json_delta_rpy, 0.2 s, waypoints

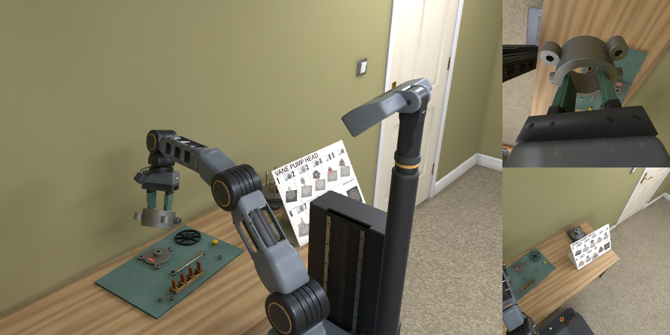R 64 -521 354, 27 16 -95, 51 -86 0, 39. Base. Camera 784 586 1097, -63 -64 -43, -70 71 -2

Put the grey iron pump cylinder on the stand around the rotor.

{"arm": {"position": {"x": -2.0, "y": 0.9, "z": 4.3}, "rotation": {"roll": 0.2, "pitch": -0.5, "yaw": 0.0}, "grip": 0.64}, "base": {"forward": -19.4, "left": 0.0, "turn_left": -0.1}}
